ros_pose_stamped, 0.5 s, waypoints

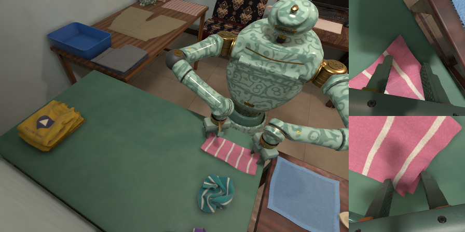R 494 -104 776, 0 0 -100, 63 -77 0, 44. L 502 114 775, 0 0 -100, 74 67 0, 44. Base. Camera 1053 -38 1541, -57 -29 -77, -49 87 3
right_pose: {position: {x: 0.4941, y: -0.1041, z: 0.7763}, orientation: {x: -0.942, y: -0.337, z: 0.000, w: 0.001}}
right_gripper: {position: 0.0440}
left_pose: {position: {x: 0.5022, y: 0.1140, z: 0.7752}, orientation: {x: -0.406, y: -0.914, z: -0.002, w: 0.000}}
left_gripper: {position: 0.0439}
base: {forward: 0.0000, left: 0.0000, turn_left: 0.000}

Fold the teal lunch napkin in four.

right_pose: {position: {x: 0.4940, y: -0.1042, z: 0.8343}, orientation: {x: -0.942, y: -0.337, z: -0.001, w: 0.000}}
left_pose: {position: {x: 0.5025, y: 0.1141, z: 0.8342}, orientation: {x: -0.406, y: -0.914, z: -0.003, w: -0.001}}
base: {forward: 0.0000, left: 0.0003, turn_left: -0.001}
